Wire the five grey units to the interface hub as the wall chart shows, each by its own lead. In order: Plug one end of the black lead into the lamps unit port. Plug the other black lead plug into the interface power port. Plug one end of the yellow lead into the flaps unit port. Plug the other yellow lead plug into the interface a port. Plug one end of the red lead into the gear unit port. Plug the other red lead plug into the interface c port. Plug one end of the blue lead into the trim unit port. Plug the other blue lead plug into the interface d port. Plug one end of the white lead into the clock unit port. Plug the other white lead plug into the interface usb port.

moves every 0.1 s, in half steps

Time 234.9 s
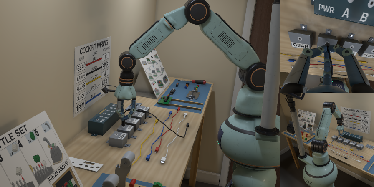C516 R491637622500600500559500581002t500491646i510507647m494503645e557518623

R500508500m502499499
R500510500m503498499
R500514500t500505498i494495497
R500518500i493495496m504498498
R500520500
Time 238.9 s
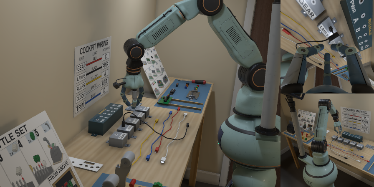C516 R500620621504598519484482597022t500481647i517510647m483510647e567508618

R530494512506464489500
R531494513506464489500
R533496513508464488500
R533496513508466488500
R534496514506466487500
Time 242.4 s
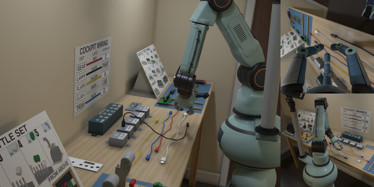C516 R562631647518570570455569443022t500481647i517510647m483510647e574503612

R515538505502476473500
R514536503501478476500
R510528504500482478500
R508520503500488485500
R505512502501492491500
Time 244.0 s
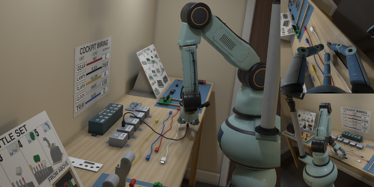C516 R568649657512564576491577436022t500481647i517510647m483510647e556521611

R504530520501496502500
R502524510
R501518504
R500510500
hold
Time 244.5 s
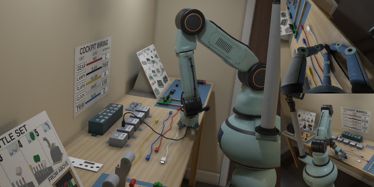C516 R569654660510564576491577436021t500481647i516507646m484507646e551528613

R498504501
Ri500503501m500503501
Rm500504501
R501502502i500504501
Ri500505501m499505501
hold
Rt500496500i492497500m508497500
Ri485494493m515494493
Ri486494494m514494494
Ri490497494m510497494
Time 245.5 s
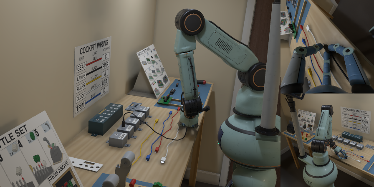C516 R569655660510564576491577436015t500477647i512504645m488504645e550528613

Ri491500496m509500496
hold
hold
hold
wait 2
R497470499497500499500
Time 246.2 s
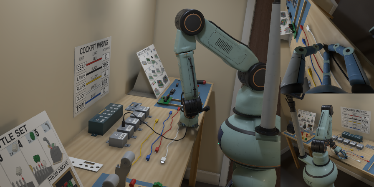C516 R569655660510564576491577436016t500477647i512504645m488504645e550528613

R493438499494500500500
R486414497488500503500
R478404494482502503500
R466398490476502505500
R454400488473502507500
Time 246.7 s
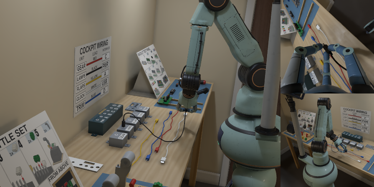C516 R563632659508574566489567427016t500477647i512504645m488504645e577501620

R442412484468500506500
R427422480464500506500
R413440477464502506500
R403454474464502506500
R396470472462500507500
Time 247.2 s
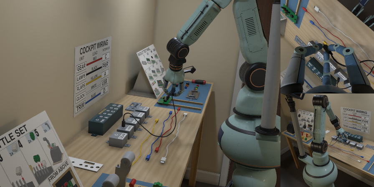C516 R543613652504592539484539409016t500477647i512504645m488504645e598491626

R396482472462500509500
R396492471464502508500
R396496471466502507500
R393500469464500508500
R394504471464500506500
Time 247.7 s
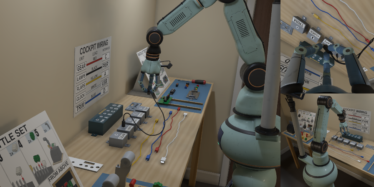C516 R517610644498599511482510402016t500477647i512504645m488504645e585496630

R394506471464502506500
R396506471464502506500
R398508470462502507500
R398512472460502507500
R405512473462502507500
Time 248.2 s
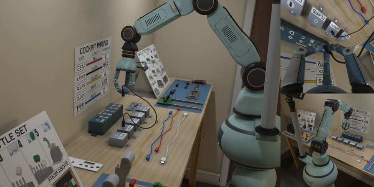C516 R488611636493597477481476405016t500477647i512504645m488504645e566510636

R411514475462502507500
R420514478460502507500
R432514480460502507500
R447518487464502506500
R461526490469502504500
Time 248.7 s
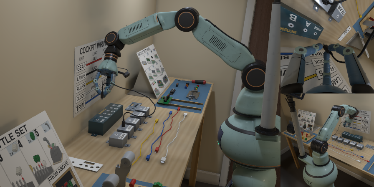C516 R465613629486581443482441421016t500477647i512504645m488504645e551530643

R478546494479502502500
R492562497
R499562498496500501500
R502552499498500501500
R500540500
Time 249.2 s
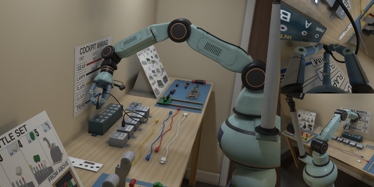C516 R462625628485575435483434427016t500477647i512504645m488504645e546541646

R500524500
R502514499
R502508499
hold
hold
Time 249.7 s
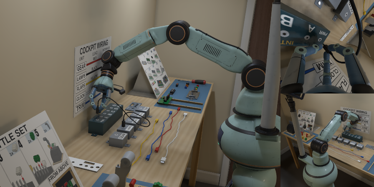C516 R462630627485575435483434427016t500477647i512504645m488504645e545543646

hold
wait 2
R503512503
R506524504
R503522503
R499514498
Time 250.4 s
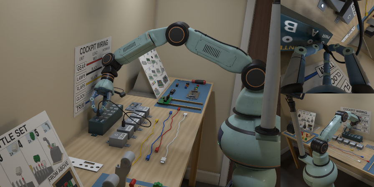C516 R463634628485575435483434427016t500477647i512504645m488504645e545545647

R496510495
R495508493
R497506497
R500504500
hold
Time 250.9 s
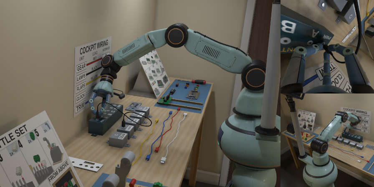C516 R462636627485575435483434427016t500477647i512504645m489505645e544546647

R501502502
hold
hold
hold
R499500498516500496500
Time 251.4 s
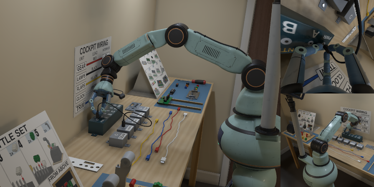C516 R462636628485575435483434427016t500477647i512504645m489505645e544546647

R500498496530500494500
R500498494538500493500
R500498496538500491500
R499498496538500491500
R499498496538500493500
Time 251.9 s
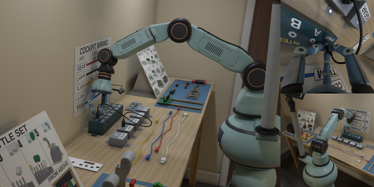C516 R462636627491593465479464409016t500477647i512505645m489505645e545540638

R500500496538500493500
R500500494538500491500
R498500494536500492500
R499500496538500493500
R500500496538500493500
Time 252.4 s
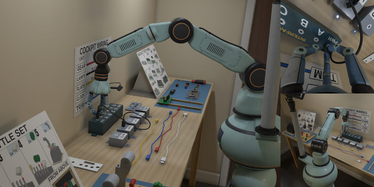C516 R462635627497600494478494403016t500477647i512505645m489505645e544539627

R500500494536500494500
R499502496522502496500
R500504500
R499506503502500499500
R500506500
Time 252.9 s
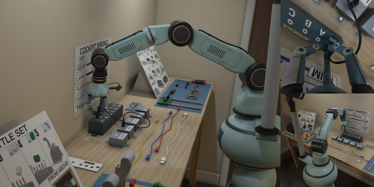C516 R462635627500599512477511403016t500477647i512505645m489505645e543541622

hold
hold
hold
R500504500i489496497m511495497
Ri484494490m515493490
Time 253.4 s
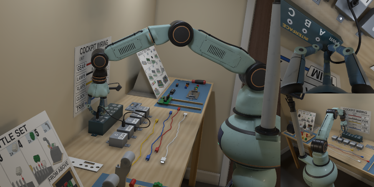C516 R462635627500599512477512403015t500477647i512503645m489504645e543541621

hold
Ri484496490m515496490
Ri485498492m515498492
hold
hold
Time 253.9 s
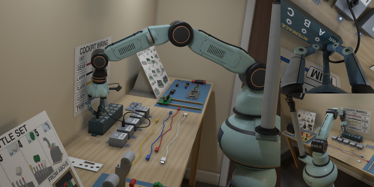C516 R462636626500599511477511403014t500477647i511501644m489502643e543541621

hold
hold
R499502503497500499500
R496502501496500495500
R498504501
R498508501
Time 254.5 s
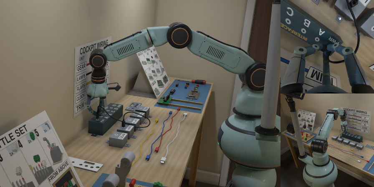C516 R462636627502600510477510403014t500477647i511501644m489502643e542543622

R500508500
R500510500
R500512500
R499514498
R499514498
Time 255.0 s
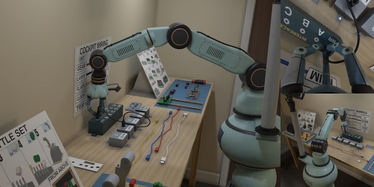C516 R462637626502600510477510403014t500477647i512500643m489501642e542544622

R499514498
R500514500
hold
hold
hold
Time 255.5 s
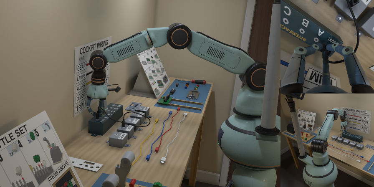C516 R462637626502600510477510403014t500477647i512499642m489500642e542544622

R498512501499500496500
R496512501495500493500
hold
R498514501499500496500
R500516500
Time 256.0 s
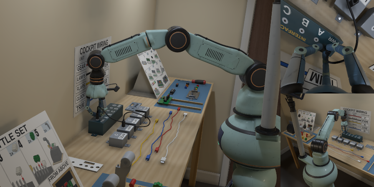C516 R461638626505600507478508403014t500477647i512498642m490500642e540547623

R500518500
hold
R499508498
hold
hold
hold
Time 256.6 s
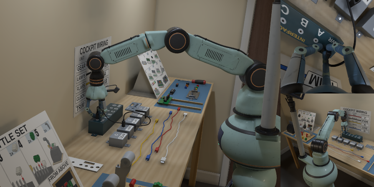C516 R461639627505600507478508403014t500477647i512498642m489500642e540548623

R500506500501500504500
R500506500503500507500
R501508497503500507500
hold
R497510499
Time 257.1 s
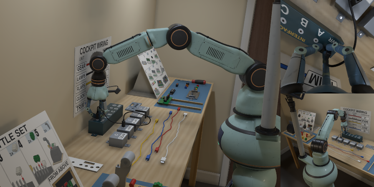C516 R461639627501600509478509403014t500477647i512498642m489500642e541545622

R496512501
R499514503
R501514502
R502514499
R503516497
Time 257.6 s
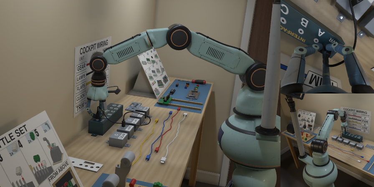C516 R461640627501600509478509403014t500477647i512497642m490500642e541545622

R501516497
R499518498
hold
hold
hold
R499508498t500492500i519517506m480516505
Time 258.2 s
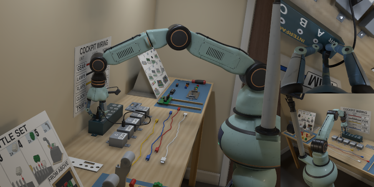C516 R461640627501600509478509403014t500477647i511496641m490500642e541545622

R499502498t500491500i523521506m477518505
R499500498t500493500i525523505m475520505
Ri518518503m482515503
Rt500501500i511515502m490511502
Rt500501500i506511501
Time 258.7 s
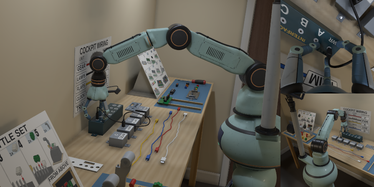C516 R461639627501600509478509403053t500469647i532517646m468518646e541545622

Ri503507501m497504501
R499506498i501506502m506495500
R499504498500500500500i500504502m509492499
Ri499503502m509492499
Ri498502502
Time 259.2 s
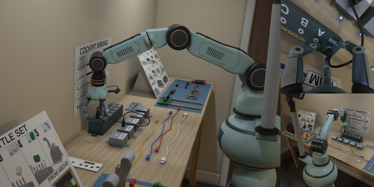C516 R461639627502600508478509403054t500470647i532520647m468518648e541545622

Ri497501501m508495498
Ri495501501m510495498
Ri494500501m511495498
R500504500t500505500i493497500m506499498
R499492498496500501500i488492499m499502500
R497476499493500503500t500505500i488491498
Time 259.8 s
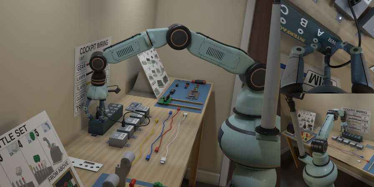C516 R461638626502600507478507403042t500473647i526517648m475515646e541544623

R499468498490502502500t500505500i494494499
R500470496490500502500t500501500i498498499m501499500
R502482495t500507498i491495496m511493497
R501488497496500501500t500503500i498499500m504497500
R499494498t500503499i497498499m504498499
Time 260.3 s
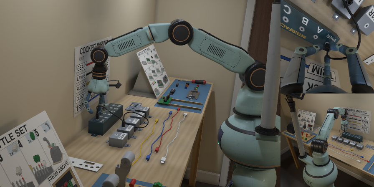C516 R461632625500600500478500403026t500480646i515509645m478512645e543540624

Rt500511496i488493494m512493495
R500500500t500499501i502501501m503499501
Rm501499501
Rt500497502i504502503m497502502
Rt500497501i504503502m500500501
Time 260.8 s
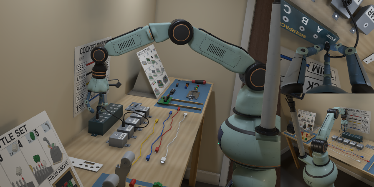C516 R461632625500600500478500403022t500481646i515509646m482511646e543540624

Rt500499500
hold
Rt500505500i496498500m504498500
R501500497t500505500m504498500
Rt500505500m504498500
Rt500505500i495497500m504498500
Rt500505500m504498500
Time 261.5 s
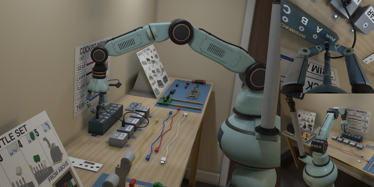C516 R461632625500600500478500403014t500486647i513507647m486508647e544540624

Rt500505500i496497500m504497500
Ri497498500m504497500
Rt500502499i496498498m503498499
Rt500506497i492496496m507496496
hold
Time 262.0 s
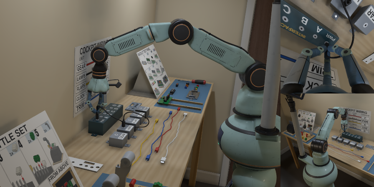C516 R461632625500600500478500403003t500491646i507504646m490506646e544540624

R501500502t500504499i496498498m504498498
Rt500504499i496497498m505497498
R501500504
Ri496498498
Rt500503499m504497498
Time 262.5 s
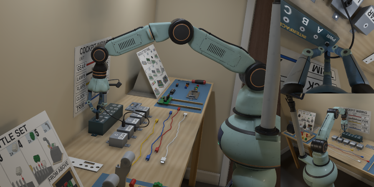C516 R462632625500600500478500403002t500492647i507504646m490506647e544539625

R503502501
R503504501t500502499i497498499m503498498
R500508500i498499500m503498499
R500512500m502498499
R500516500499500498500t500501499i499499500m502499499
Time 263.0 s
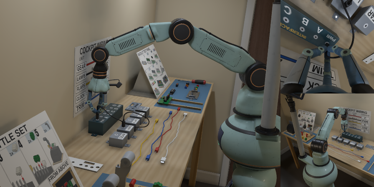C516 R462632625499600500478500403003t500491647i507504646m490506647e544539625

R500520500
R499524503m502499499
R499526503m503499499
R498522501t500503499i498499500m504498498
R498524501t500504498i497498499m506497497
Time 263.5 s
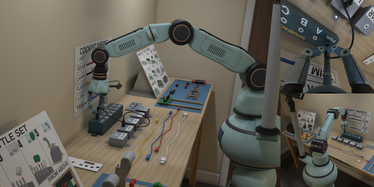C516 R462633625500600499478499403003t500491646i506503645m490506647e543540625

Rt500505498i496498499
R499524503t500506498m507497497
Rt500507497i494497498m508496496
Rm509495496
Rt500506497m508496496
R498514501t500502498i498499499m505497497
R499504503t500495499i505503501m499501499
R497494503t500490500i510506502m495503500
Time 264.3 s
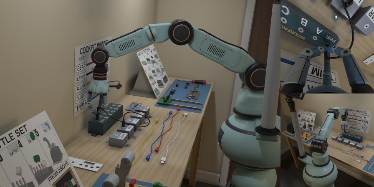C516 R462633625500600499478499403003t500490646i506504644m489506646e543540625

R498486505t500490501i511506503m494504501
R498482505i510505502m494503501
R500482504i507504501
R501488502m499501500
Ri500501500
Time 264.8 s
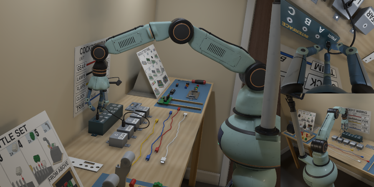C516 R462629627500600500478500403024t500481647i519511647m483509646e544539625

R500500500i498499500
hold
Ri498499500
hold
hold
R506486521498506501500
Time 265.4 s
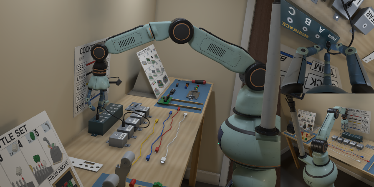C516 R462629627500600500478500403023t500481647i517510647m483510646e544539625

R512474536496514501500
R514472525494524500500
R513482499491532499500
R509486484491536499500
R509488479489536500500
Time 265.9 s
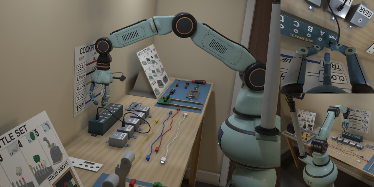C516 R464624630499600494458494409022t500481647i517510647m483510646e547532628

R511490478489536500500
R513490478489536500500
R513490473488536498500
R512492471490536496500
R514492471490536496500
